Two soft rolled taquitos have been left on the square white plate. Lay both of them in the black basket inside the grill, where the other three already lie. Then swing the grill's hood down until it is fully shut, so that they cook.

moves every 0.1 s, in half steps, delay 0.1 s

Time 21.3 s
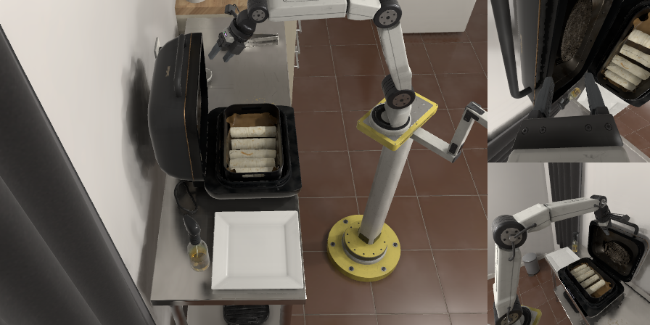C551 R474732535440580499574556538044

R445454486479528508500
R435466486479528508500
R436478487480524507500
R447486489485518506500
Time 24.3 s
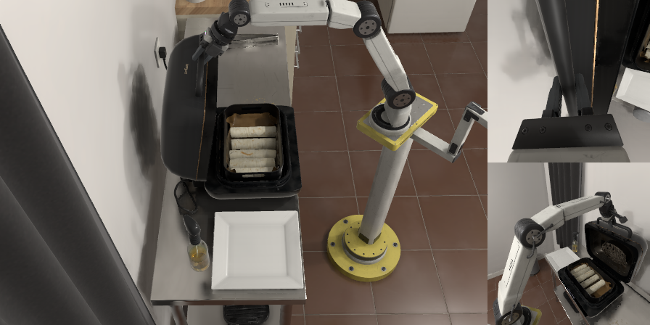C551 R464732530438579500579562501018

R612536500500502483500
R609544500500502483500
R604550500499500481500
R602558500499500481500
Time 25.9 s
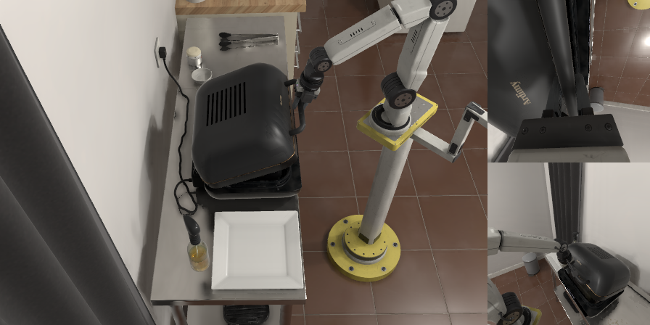C551 R537785531474597501597526501018

R535596497497500485500
R528586497498502487500
R520574497499502488500
R513558498498502491500
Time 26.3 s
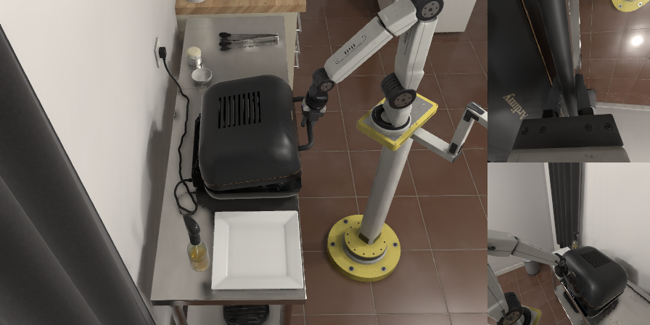C551 R545805530483599500599517501018

R509542498500502493500
R504526499
R503516498
R502510499499502498500
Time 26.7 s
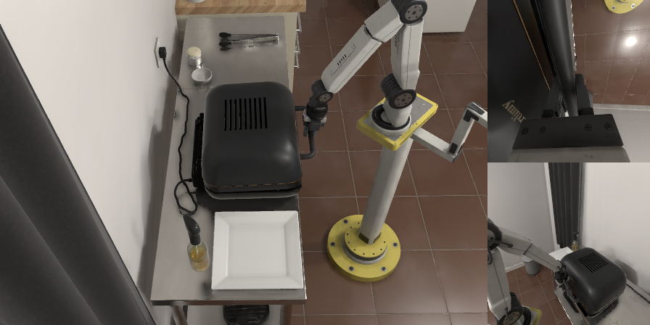C551 R547815530487599500599513501018

R502510499499502496500
R500510497
R500510497
hold
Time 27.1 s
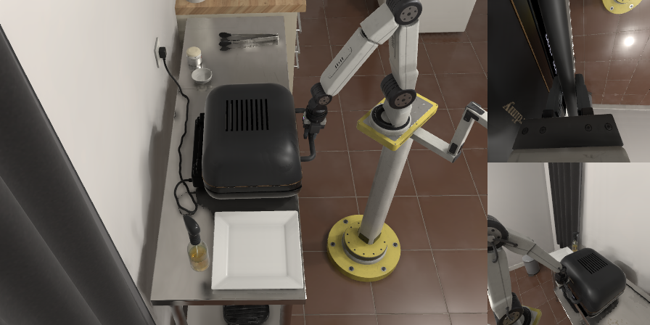C551 R547817530489599501599511501018

hold
R500500500500500500500
hold
hold
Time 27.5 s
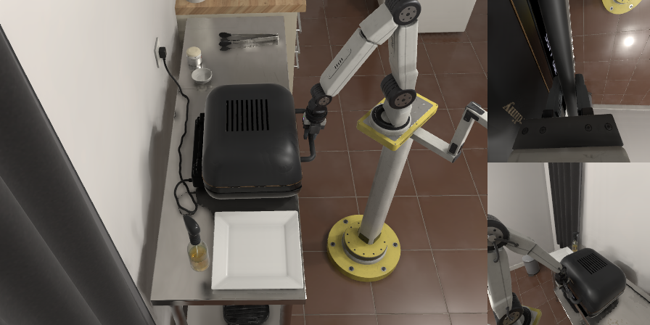C551 R547818530489599501599511501018

hold
R500500500500500500516
hold
hold
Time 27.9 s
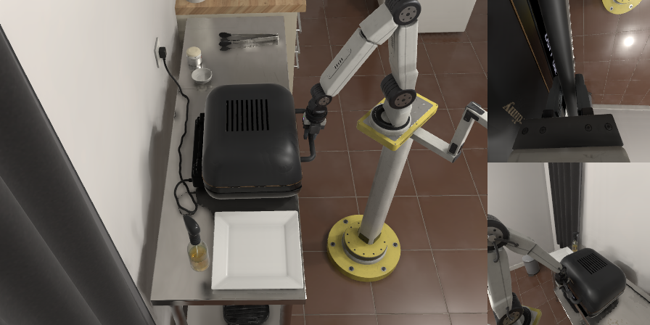C551 R547818530489599501599511501019

hold
hold
R502484499
R503464498499502498510
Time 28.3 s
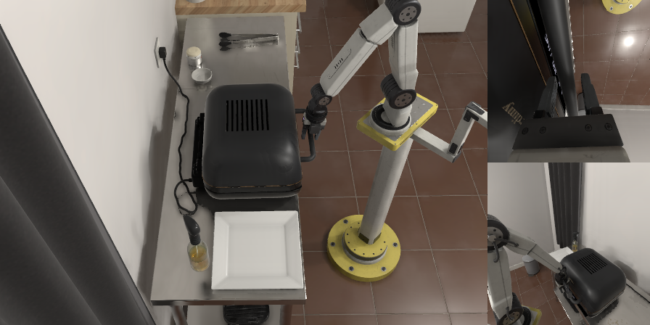C551 R548818531489599501599511501034

R506436498
R504412499500500500512
R503400500498500501500
R502400499497500500505
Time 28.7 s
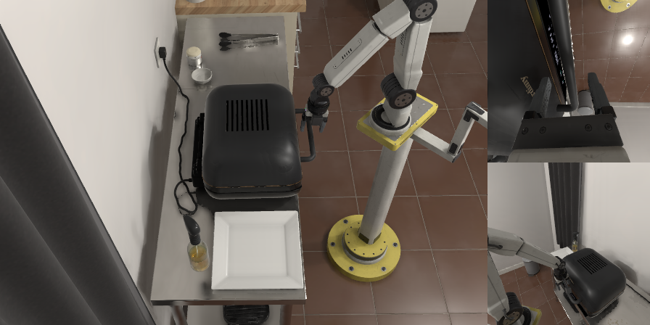C551 R548805530489599500599511500055

R502416499
R500436500
R500464500
hold
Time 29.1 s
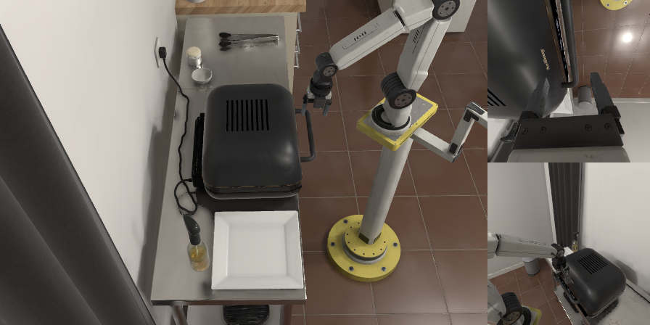C551 R549787530490599499599510500060

hold
hold
R500500500
hold
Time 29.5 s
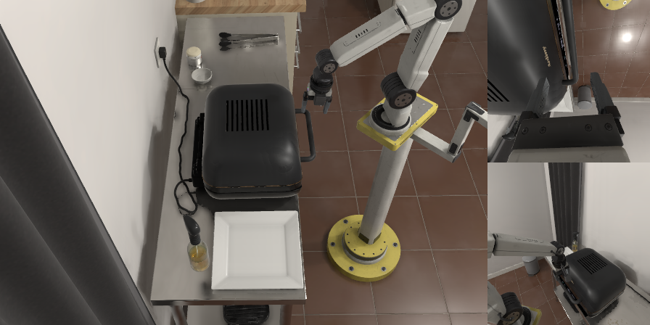C551 R549786530490599499599510500060

hold
hold
hold
hold
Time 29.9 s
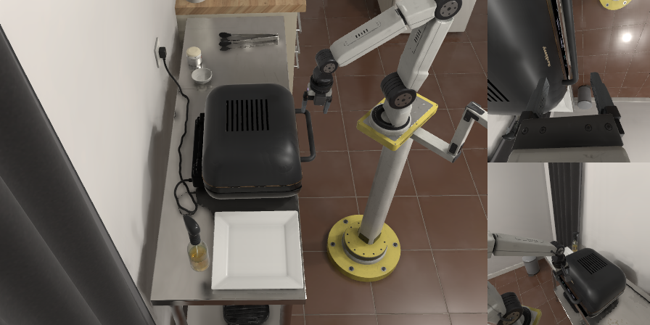C551 R549786530490599499599510500060

hold
hold
hold
hold
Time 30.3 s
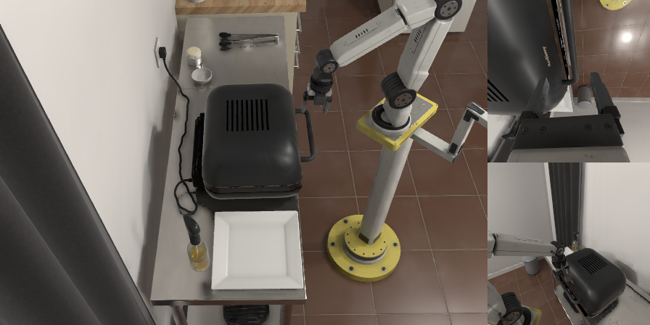C551 R549786530490599499599510500060

hold
hold
hold
hold
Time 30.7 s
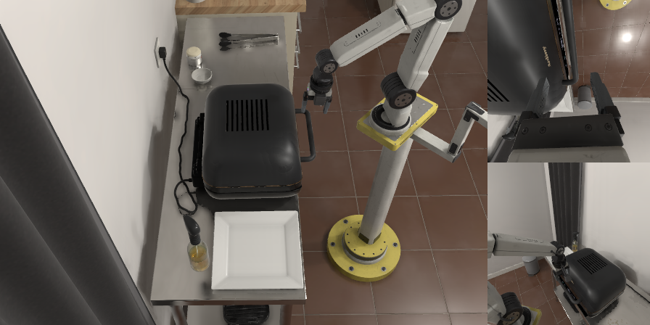C551 R549786530490599499599510500060

done
